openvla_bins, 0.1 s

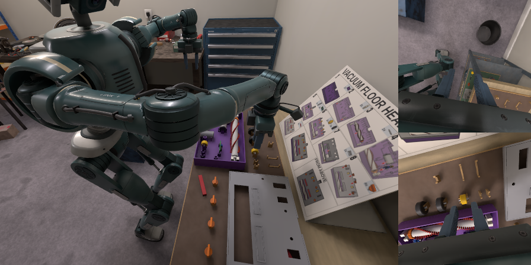R 193 30 596, 3 75 67, -15 66 -73, 27. L -37 -333 894, 4 74 67, 99 7 -13, 40. Base. Camera 507, -4 -75 -66

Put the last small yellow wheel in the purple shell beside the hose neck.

128 128 128 128 128 128 63 128 128 128 128 128 128 92 128 128 128
